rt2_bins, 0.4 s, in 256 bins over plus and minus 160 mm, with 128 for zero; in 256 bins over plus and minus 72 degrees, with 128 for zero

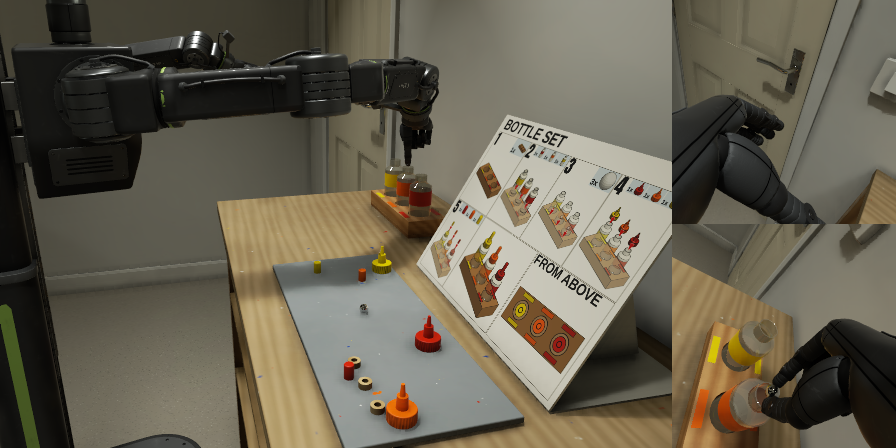R 678 -85 137, 0 0 -100, 61 79 0, 5, tips 13 26 105, 13 51 106, 5 37 57, -9 35 51, -18 34 46. L 522 332 254, 55 -57 -61, -72 -70 0, 81, tips 13 10 103, 18 -89 104, 3 -90 105, -11 -90 102, -24 -88 86. Base. Camera 3 -1088 406, 42 85 -33, 89 -45 0

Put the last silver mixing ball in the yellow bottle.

0 117 116 146 128 128 128 209 128 123 128 127 133 128 128 128 132 128 127 130 127 128 129 128 128 128 128 128 128 0 128 128 128 128 128 128 128 128 128 128 128 128 128 128 128 128 128 128
